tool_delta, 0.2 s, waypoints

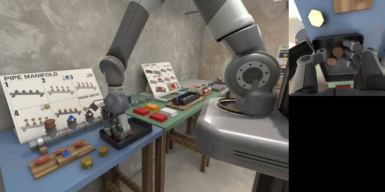R -112 317 555, 0 100 0, -60 0 80, 43, tips 0 -32 176, 30 26 177, 0 35 179, -30 26 177. Base. Camera 1199, 0 27 96, 100 1 0

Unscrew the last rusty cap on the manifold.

R500500500500500500499t500498500i500506501m500498500r500506501 B500500500
